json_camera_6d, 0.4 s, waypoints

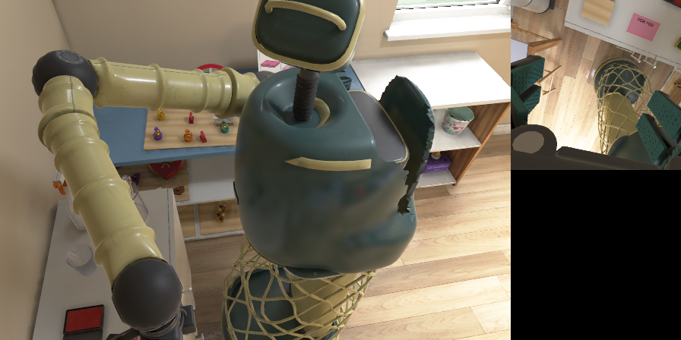R -145 309 673, -3 65 76, -21 -75 63, 112. Base. Camera 1230, 3 -65 -76
{"arm": {"position": [-0.145, 0.309, 0.673], "rotation": [-0.977, 0.144, -0.160, -0.213, -0.745, 0.632], "gripper": 0.112}, "base": [0.000, 0.000, 0.000]}

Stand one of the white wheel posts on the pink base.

{"arm": {"position": [-0.146, 0.308, 0.673], "rotation": [-0.977, 0.144, -0.160, -0.213, -0.745, 0.632], "gripper": 0.112}, "base": [-0.001, 0.000, -0.176]}
